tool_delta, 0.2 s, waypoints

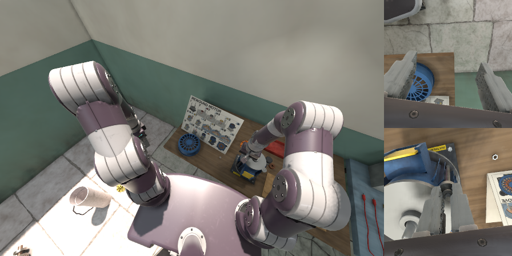R 305 716 284, 0 100 0, -84 0 53, 14. L -274 617 346, 0 100 0, -72 0 69, 80. Base. Camera 914, 0 82 57, 100 0 0

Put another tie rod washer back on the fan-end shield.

R500500504500500500494 L500500500 B500500500
